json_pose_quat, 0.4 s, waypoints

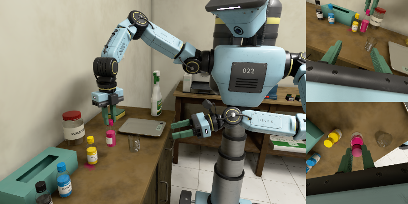R 384 -525 161, 0 0 -100, -87 50 0, 22. L 367 -271 141, 21 -94 -26, -98 -21 -1, 69. Camera 1060 -183 500, -91 -23 -33, -24 97 0
{"right": {"position": [0.384, -0.525, 0.161], "rotation": [0.000, 0.500, -0.866, 0.000], "gripper": 0.022}, "left": {"position": [0.367, -0.271, 0.141], "rotation": [0.379, 0.618, -0.499, 0.475], "gripper": 0.069}}

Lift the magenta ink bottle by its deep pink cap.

{"right": {"position": [0.390, -0.413, 0.171], "rotation": [0.000, 0.500, -0.866, -0.004], "gripper": 0.000}, "left": {"position": [0.379, -0.321, 0.122], "gripper": 0.065}}
